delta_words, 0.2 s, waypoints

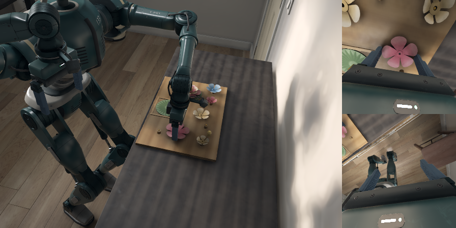R -256 500 611, 0 100 0, -49 0 -87, 110. L 69 800 815, 1 100 -1, -24 0 -97, 87. Base. Camera 832, 4 67 75, 100 -5 0

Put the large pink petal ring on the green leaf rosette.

L up 10 tipaway 0 close 1 B500500500
